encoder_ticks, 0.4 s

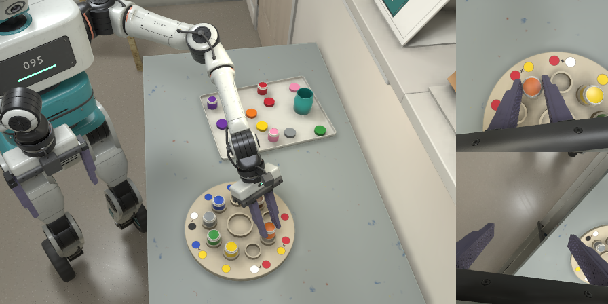R joints 116 25 -95 87 -67 97 -118, 466 -100 313, 0 0 -100, 0 100 0, 128. L joints 91 32 -113 56 -90 47 28, 718 298 81, 47 -1 -88, -1 -100 0, 34. Torso joints 377. Camera 1108 -157 1123, -49 39 -78, 62 79 1
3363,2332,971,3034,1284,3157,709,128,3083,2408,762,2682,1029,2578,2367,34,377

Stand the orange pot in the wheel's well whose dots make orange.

3363,2332,971,3033,1284,3157,709,128,3074,2406,762,2676,1028,2571,2364,29,377
